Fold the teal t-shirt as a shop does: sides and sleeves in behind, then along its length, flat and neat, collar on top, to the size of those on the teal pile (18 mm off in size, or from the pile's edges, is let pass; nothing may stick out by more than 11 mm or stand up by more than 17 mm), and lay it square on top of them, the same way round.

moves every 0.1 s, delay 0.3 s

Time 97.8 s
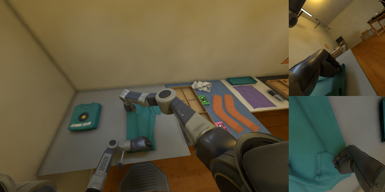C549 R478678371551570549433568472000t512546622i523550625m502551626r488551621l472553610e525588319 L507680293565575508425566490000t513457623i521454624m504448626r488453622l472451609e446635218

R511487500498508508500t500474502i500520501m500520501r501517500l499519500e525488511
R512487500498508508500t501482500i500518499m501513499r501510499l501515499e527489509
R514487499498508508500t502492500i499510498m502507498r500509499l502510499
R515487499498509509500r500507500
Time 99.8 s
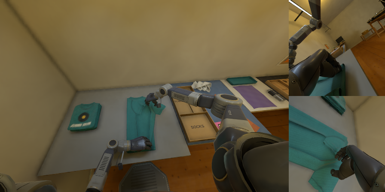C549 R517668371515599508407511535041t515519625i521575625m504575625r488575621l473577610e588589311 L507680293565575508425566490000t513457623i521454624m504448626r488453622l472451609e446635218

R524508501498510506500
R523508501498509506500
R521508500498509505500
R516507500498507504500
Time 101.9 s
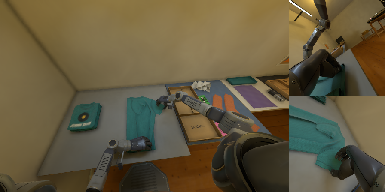C549 R536680374498600502419497558041t515519625i521575625m504575625r488575621l473577610e595602297 L507680293565575508425566490000t513457623i521454624m504448626r488453622l472451609e446635218

R499506499
R499503499
hold
hold
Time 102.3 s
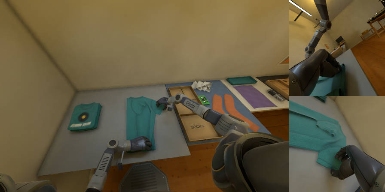C549 R536684374497600502419496558041t515519625i521575625m504575625r488575621l473577610e593605296 L507680293565575508425566490000t513457623i521454624m504448626r488453622l472451609e446635218

R499502500t501505500i500496500m500496500r500496500l500497500
R498502501i500495500m500495500
R497502501t500506500i500495500m500495500r500495500l500497500
R496502500i500495500m500495500r500496500l500496500
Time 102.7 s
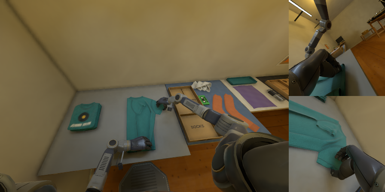C549 R536684375497600502419497558040t515519625i521574625m504574625r488574621l473576610e593605297 L507680293565575508425566490000t513457623i521454624m504448626r488453622l472451609e446635218

R496502500t500507499i500495500m500495500r500496500
R496502501t500508499i500495500m500495500r500496500l500496500
Ri500495500m500495500r500496500l500495500
R497502500t500506500i500495500m500495500r500496500l500495500
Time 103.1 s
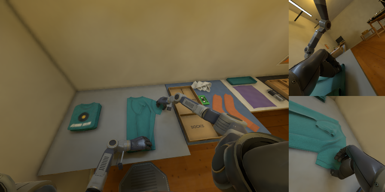C549 R535684375498600502419497558033t515520625i521567625m504567625r488568621l473571610e592605298 L507680293565575508425566490000t513457623i521454624m504448626r488453622l472451609e446635219

R497502500t500505500i500495500m500495500r500496500l500494500
R497502500t500505500i500495500m500495500r500496500l500494500
R497502500t501507500i500495500m500495500r500496500l500494500
R497502501t501508500i500494500m500495500r500496500l500494500
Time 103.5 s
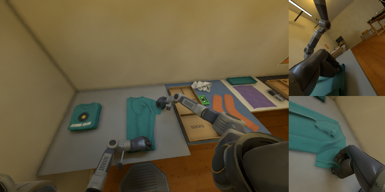C549 R534684376497600502419497558022t514524625i521561625m504561625r488563621l472565610e591605299 L507680293565575508425566490000t513457623i521454624m504448626r488453622l472451609e446635218

R497502501t501509500i500494500m500494500r500496500l500494500
R497502500t500510499i500494500m500494500r500496500l500494500
Rt500511499i500494499m500494500r500495500l500494499
Rt500510498i500493498m500494499r500495500l500494499
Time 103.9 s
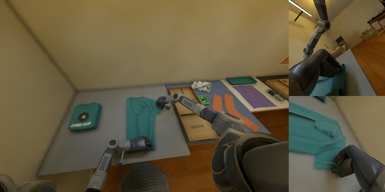C548 R533683377498600502419497558012t515528626i521555626m504555626r488558621l472557610e590605300 L507680293565575508425566490000t513457623i521454624m504448626r488453622l472451609e446635219

Rt500509499m500495499r500495500
Rt501510497m500497498r500493500
Rt502522492i499490496m501494497
Rt504533486i498483493m501491495
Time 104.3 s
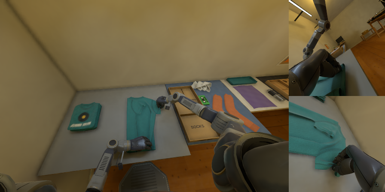C549 R532683377497600502419496558002t515533626i521551626m503550626r488552622l472550609e590605300 L507680293565575508425566490000t513457623i521454624m504448626r488453622l472451609e446635218

Rt504536484i497481492m501489495
R500502499
R500502499
Rt505536483m503490495e499498502
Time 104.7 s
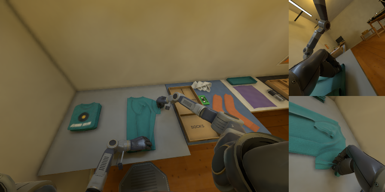C549 R532684377497600502419496558000t514535625i521550625m502550626r488547622l472550609e590605299 L507680293565575508425566490000t513457623i521454624m504448626r488453622l472451609e446635218

Ri497483492
hold
R500498499500499499500
R500492499500497498500
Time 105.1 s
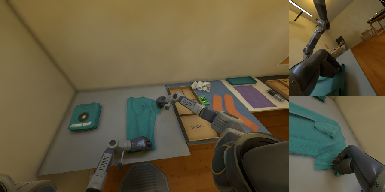C549 R532684377497600502419496558000t514535625i522549625m502549626r488546621l472550609e590604300 L507680293565575508425566490000t513457623i521454624m504448626r488453622l472451609e446635218

R499487499501496498500
R497484499501495497500
R495483500501494496500
R492481500502493496500
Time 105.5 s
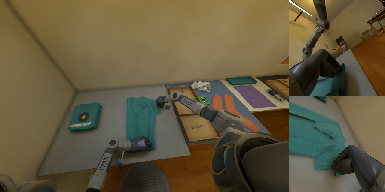C549 R532681377499600503417498555000t513535625i521549625m502549626r488546621l472550609e591602300 L507680293565575508425566490000t513457623i521454624m504448626r488453622l472451609e446635218

R489480500502492495500e500484512
R487480500502491494500e498481515
R484480499501490494500
R482481498501491495500
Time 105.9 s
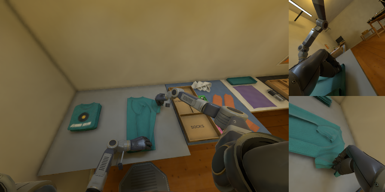C549 R529673377505600506411502546000t514535625i521549625m502549626r488546621l472550609e592596304 L507680293565575508425566490000t513457623i521454624m504448626r488453622l472451609e446635218

R479483499501491495500
R477485498501491494500
R477487498501491494500
R478490498501492494500e482486516
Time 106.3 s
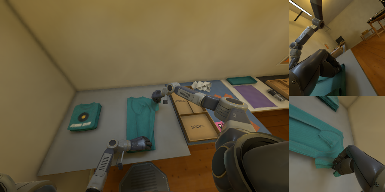C549 R522665377513599509406509533000t514535625i521549625m502548626r488546621l472550609e589590311 L507680293565575508425566490000t513457623i521454624m504448626r488453622l472451609e446634218

R485493499501494496500
R493497499
hold
hold
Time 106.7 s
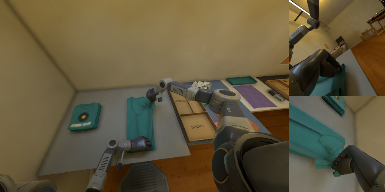C549 R514661377520597512404517522000t514535625i521549625m502548625r488546621l472550609e582584316 L507680293565575508425566490000t513457623i521454624m504448626r488453622l472451609e446634218

hold
hold
R490497498501497497500
R480496497503493494500
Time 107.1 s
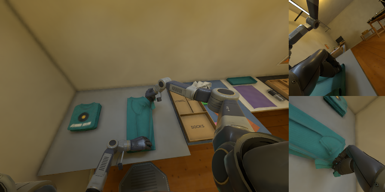C549 R513661377519597512404517521000t514535625i521549625m502548625r488546621l472550609e582584317 L507680293565575508425566490000t513457623i521454624m504448626r488453622l472451609e446634218

R476497496504491492500
R475498496504490492500
R474500495504490492500
R474503495504490491500e469493511
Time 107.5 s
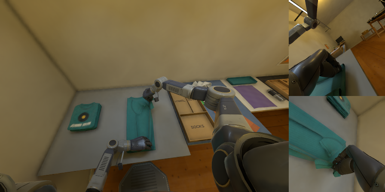C549 R507660377525595518404523514000t514535625i521549625m502548625r488546621l472550609e576582320 L507680293565575508425566490000t513457623i521454624m504448626r488453622l472451609e446634218

R475506494503489490500e466493510
R476508494503489490500
R477510494503490490500
R479512495503490491500
